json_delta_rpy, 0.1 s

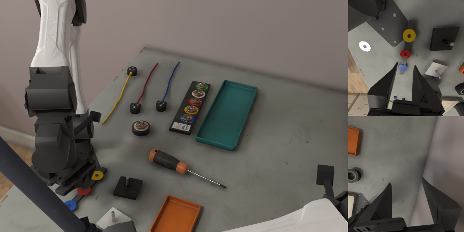R 312 -237 951, 27 23 -93, 92 -35 18, 75. L 33 158 833, -6 -6 -100, 61 -79 1, 40. Camera -24 -428 1471, 33 70 -63, 91 -40 3

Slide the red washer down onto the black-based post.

{"left": {"position": {"x": -0.8, "y": -5.9, "z": -6.4}, "rotation": {"roll": 1.0, "pitch": -0.7, "yaw": -1.3}}}
